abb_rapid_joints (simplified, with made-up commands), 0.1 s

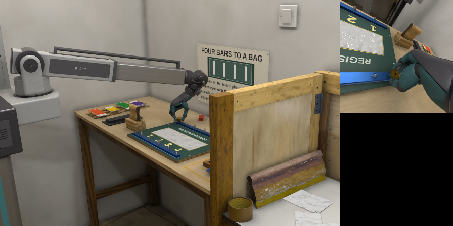R joints 11 78 325 15 -112 -155, 722 -101 40, -1 0 -100, -82 57 0, 20, tips 14 29 122, 23 66 123, 5 63 123, -8 29 64, -17 31 56. Torso joints 704. Base. Camera -359 -1633 645, 53 79 -29, 82 -57 -4
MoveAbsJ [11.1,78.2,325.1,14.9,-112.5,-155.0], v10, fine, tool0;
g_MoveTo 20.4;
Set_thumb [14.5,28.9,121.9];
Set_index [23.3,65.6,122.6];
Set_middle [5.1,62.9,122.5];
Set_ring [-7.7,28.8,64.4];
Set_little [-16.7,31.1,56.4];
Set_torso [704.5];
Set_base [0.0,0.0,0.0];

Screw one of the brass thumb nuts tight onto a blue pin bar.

MoveAbsJ [12.6,78.0,317.1,20.4,-109.3,-145.3], v400, fine, tool0;
g_MoveTo 5.4;
Set_thumb [16.9,48.7,114.8];
Set_index [22.6,56.5,119.9];
Set_middle [5.4,51.9,118.0];
Set_ring [-8.0,29.0,63.0];
Set_little [-16.2,31.2,57.2];
Set_base [-0.1,0.0,0.0];
